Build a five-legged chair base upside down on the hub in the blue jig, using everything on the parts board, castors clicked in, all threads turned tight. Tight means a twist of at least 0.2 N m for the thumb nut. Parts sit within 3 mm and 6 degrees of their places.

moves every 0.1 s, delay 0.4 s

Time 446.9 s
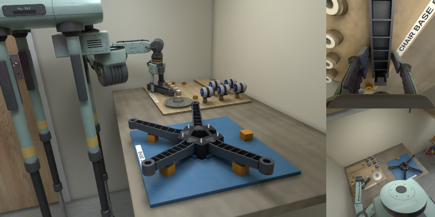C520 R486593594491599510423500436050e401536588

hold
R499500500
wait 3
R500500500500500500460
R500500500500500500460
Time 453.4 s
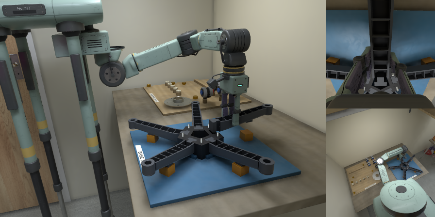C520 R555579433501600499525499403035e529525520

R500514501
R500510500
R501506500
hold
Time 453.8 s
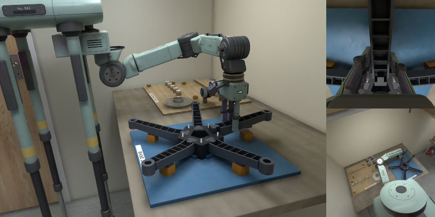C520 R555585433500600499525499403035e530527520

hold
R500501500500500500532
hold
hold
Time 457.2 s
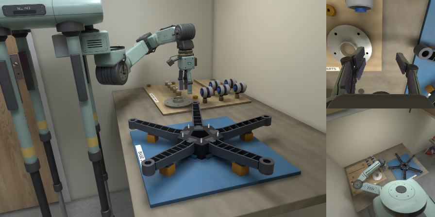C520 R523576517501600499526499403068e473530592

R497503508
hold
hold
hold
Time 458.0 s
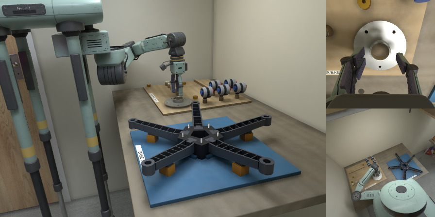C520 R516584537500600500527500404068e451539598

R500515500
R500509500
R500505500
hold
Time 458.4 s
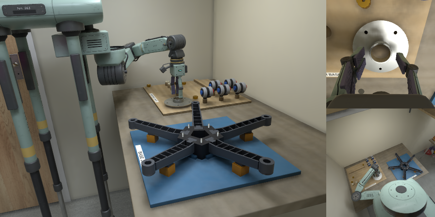C520 R515588537501600500527500404068e451541599

hold
hold
R500500500500500500460
R500500500500500500460
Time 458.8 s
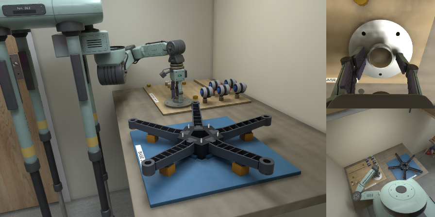C520 R515593537501600501527500404068e450544599

R500500500500500500460
R500500500500500500460
R500500500500500500460
R500500500500500500490
R500500500500500500490
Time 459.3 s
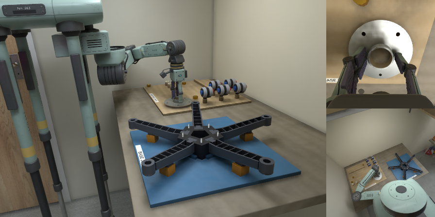C520 R515593537501600501527500404059e450544599

R500500500500500500490
hold
hold
R500498500
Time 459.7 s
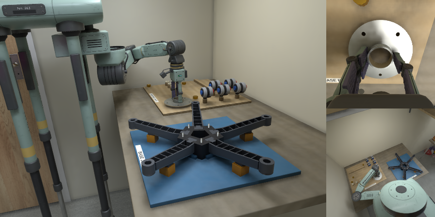C520 R515593537501600501527500404054e450544599

R500495500
R500489496
R501482490
R502474479
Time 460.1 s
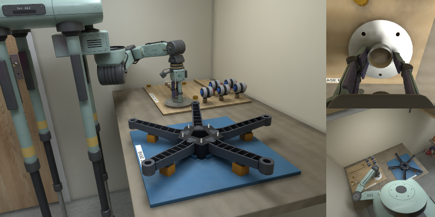C520 R515593537501600501527500404054e450544599

R504469466e533473491
R505468456e542467485
R506469448e548465479
R506472441499501500500e553466472
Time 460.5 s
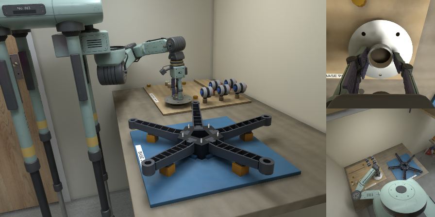C520 R516587534501600501527500404054e452542599

R506479439e553469466
R507487437e552472460
R507493435e559489455
R507497435e557497451
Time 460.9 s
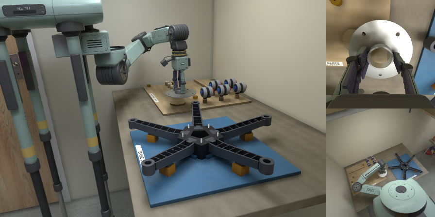C520 R518573513501600501527501404054e470528592

R507500434e556505446
R507502435e549506443
R507504435e539500441
R508506434e533500438
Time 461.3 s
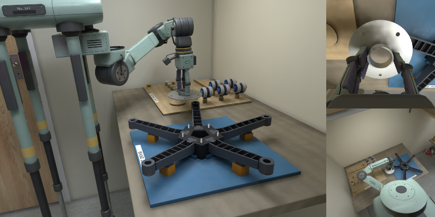C520 R521569485500600501526501403054e495517575

R507508435e531513437
R507509439e524514441
R507509445e515508447
R505506458e508504460
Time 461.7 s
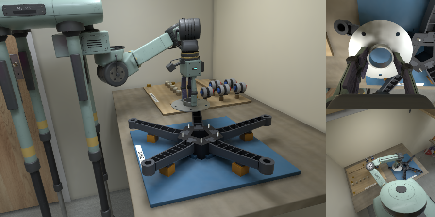C520 R524570457500600501526501403054e517517549

R503504472499501500500e504502474
R503503486e501500488
Re500500496
hold
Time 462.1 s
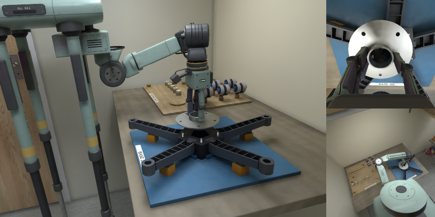C520 R527574431500600501526501403054e527521523

hold
R501499500
R501500500500499500500
R500502500
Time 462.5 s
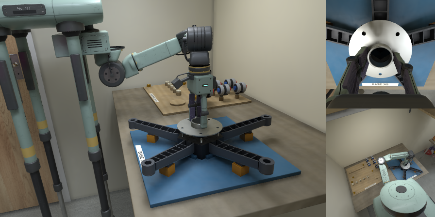C520 R527575425500600500525500403054e529522515

R500503501
R501503501500499499500
R501502500
R500500500
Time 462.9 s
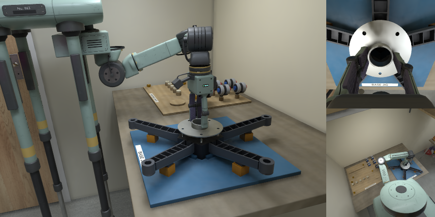C520 R528576425500600500526500403054e529522515

hold
hold
R500500500
R500501500
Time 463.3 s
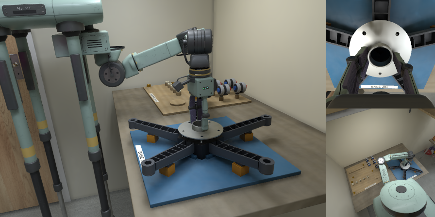C520 R528577425501600500527500404054e529522516

R500503500
R500504500
R500507500
R500508500
R500506500
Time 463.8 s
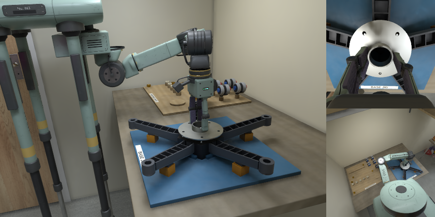C520 R528578426501600500527500404054e529523516

R500503500
R500502501
hold
hold
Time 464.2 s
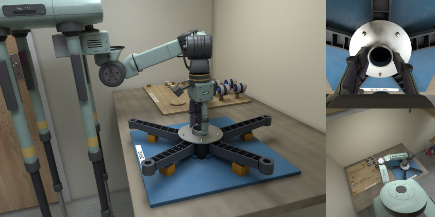C520 R528581425501600500527500404054e529524516

R500500500
R500497500
R500492500
R500487500
R500485500
R500486500
R500489500
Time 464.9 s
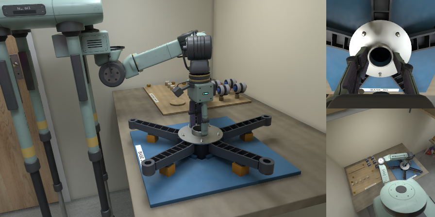C520 R528581425501600500527500404054e529525516

R500493500
R500496500
hold
hold
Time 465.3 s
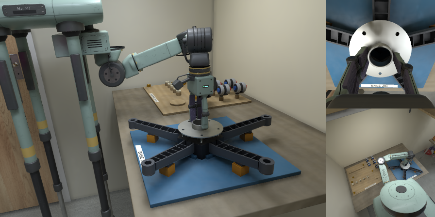C520 R528575426501600500527500404054e529523516

hold
R499500500e499498501
R499502500499500501500e500500502
R499504500e500500502
R499506500e501502501
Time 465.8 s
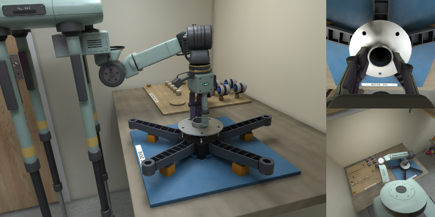C520 R528574426501600500527500404054e529522516

R499506500
R500506500
R500507500
R500507500
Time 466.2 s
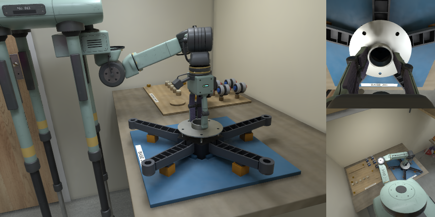C520 R528576425500600499527499404054e529522516

R500505500
R500504500
R500502500
hold
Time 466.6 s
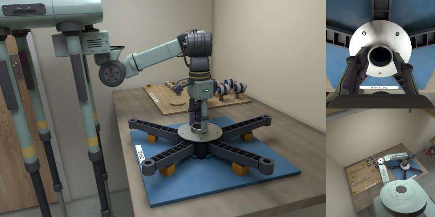C520 R528580425500600499527499404054e529524516

hold
R500501500500500500512
hold
hold
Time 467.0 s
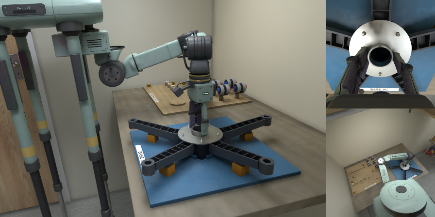C520 R528581425500600499527499404054e530525516

hold
hold
hold
R500498500
R500494500
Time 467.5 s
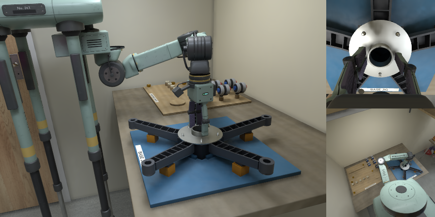C520 R528582425500600500527499404066e530525516

R500488502
R500483506500499500500
R502480516500498500500
R503481529500497500500e492489529
R504484543500495500500e489491542
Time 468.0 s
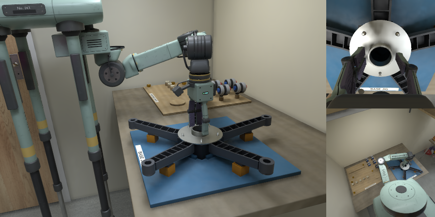C520 R528580425500600499527499404066e530525516

R505489554500494500500e486497552
R506492560500493500500e482500557
R506494564501493501500e477502559
R506495563501493501500
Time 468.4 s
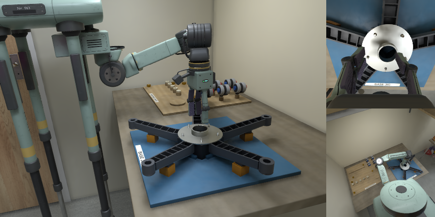C520 R528572433501600499529499404066e527521523

R507497563501493501500
R506498563501493501500
R506498564501493500500
R506500564501493500500e458506544
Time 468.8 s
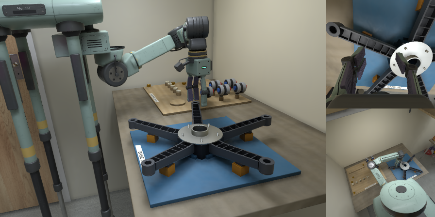C520 R530568459501600499539499408066e519520548

R507501563501493501500e450493540
R506502564501493501500e451498535
R506503563500493500500e456508529
R507505564500492500500e452499524
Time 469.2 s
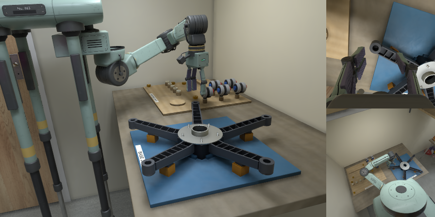C520 R533567487501600499549499413066e504526571

R507506563501492500500e456496518
R506510559501493500500e465507515
R505518554501494500500e472516513
R505527546501495500500e478519511
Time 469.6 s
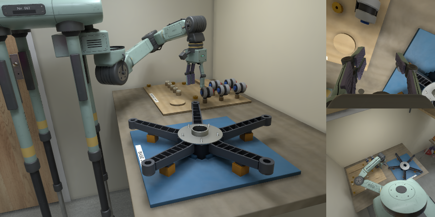C520 R536568515500600499558499418066e483527587

R504532533501497500500e485518508
R503530521501498500500
R502522511
R501513505
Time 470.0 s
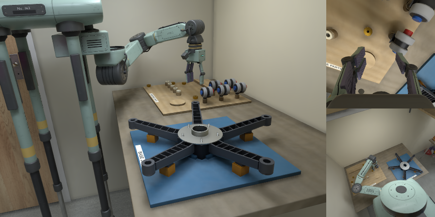C520 R538573541500600499566499425066e466530594

R500505501
hold
hold
R500504499500499500472
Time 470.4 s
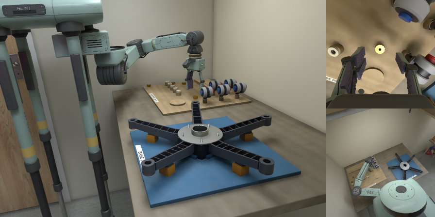C520 R539585552500600499569499428066e461537597

R499509499
R499515500
R499519500
R500516500
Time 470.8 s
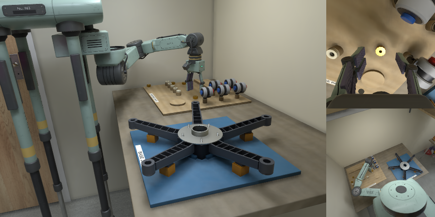C520 R539586552500600500569500428066e461537597

R500510500
hold
R500501500
hold
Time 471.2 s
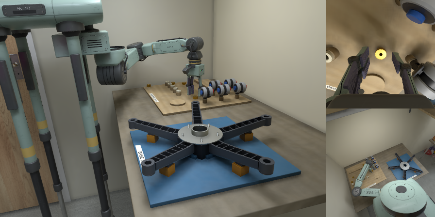C520 R539593552500600500570500428046e461541597

hold
R500500500501500500462
hold
R500500500500500500500
hold
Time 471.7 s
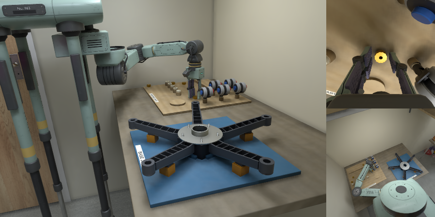C520 R539595552500600499570500428038e461542597

hold
hold
hold
hold
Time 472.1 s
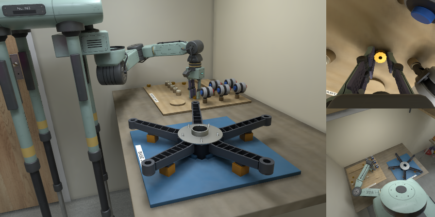C520 R539595552500600500570500428026e461542597

hold
hold
R500498500
R500496500
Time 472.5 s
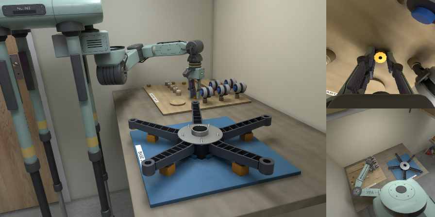C520 R539595552500600500570500428025e461542597

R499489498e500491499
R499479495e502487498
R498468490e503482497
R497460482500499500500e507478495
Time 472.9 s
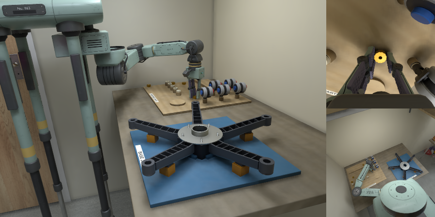C520 R539595552500600500570500428025e461542597

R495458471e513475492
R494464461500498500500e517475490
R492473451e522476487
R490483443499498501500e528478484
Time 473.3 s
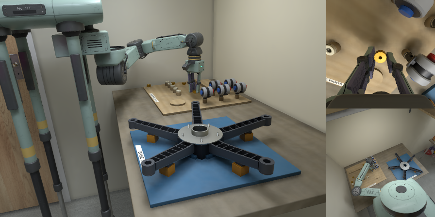C520 R538584549500600500570500428026e461537597

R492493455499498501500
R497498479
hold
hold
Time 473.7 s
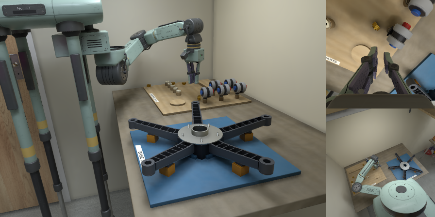C520 R535569530501600501571500430009e469525592

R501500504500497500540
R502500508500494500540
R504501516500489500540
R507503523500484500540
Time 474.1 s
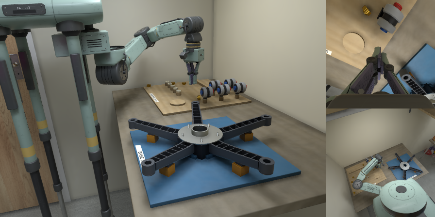C520 R533568521500600500573500431000e475522589

R508504530500479500536
R509507533500477500500
R509515532500477500500
R508522529500480500500e487504505
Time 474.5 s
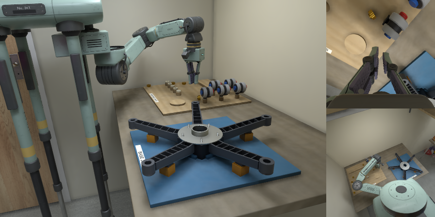C520 R535568527500600500581500441013e473522589

R506527523500484499500
R504528516501488499500
R502523509501493500500
R502515504500497500500
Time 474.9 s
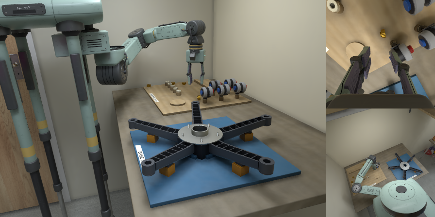C520 R539574540500600500596500472045e466523592

R500507501
hold
R500500500
hold
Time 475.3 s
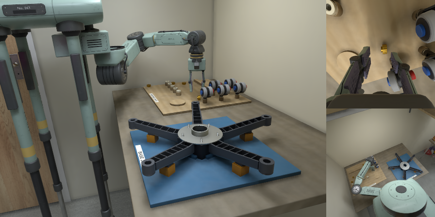C520 R540584547500600500599500487045e463527594

hold
R500503500500498500500
R500507500500496500500
R499511500500496500500
R499512499500497500500
R498510499
